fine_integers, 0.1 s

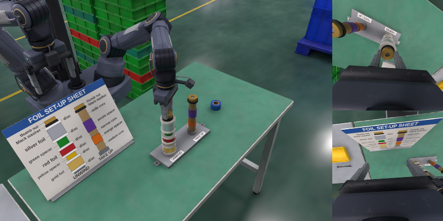R 372 -246 1215, 0 0 -100, 0 100 0, 110. L 588 29 1026, 0 0 -100, 34 -94 0, 36. Base. Camera 1154 -540 1699, -55 54 -64, 73 68 -4
37152,-24636,121458,-37,-31411,-25,11000,58770,2895,102589,30919,5488,40,3599,0,0,0

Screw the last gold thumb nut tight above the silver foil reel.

37150,-24633,121456,-38,-31421,-8,11000,58749,2868,102610,31291,-2597,16,2617,12,-4,1
